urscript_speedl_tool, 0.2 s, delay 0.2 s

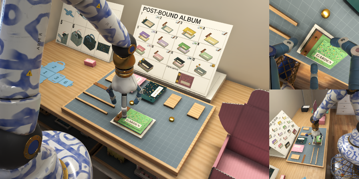R -36 575 613, -2 100 2, 87 3 -49, 77, tips 0 -46 147, 40 23 146, -40 23 146. Base. Camera 658, 0 63 78, 100 0 0

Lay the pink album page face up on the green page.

speedl(in_tool([0.169, -0.024, 0.002, 0.00, -0.01, -1.19]), a=5)
rq_move(118)
set_thumb([0.000, 0.000, 0.000])
set_index([0.000, 0.000, 0.000])
set_middle([0.000, 0.000, 0.000])
set_base([0.000, 0.000, 0.00])
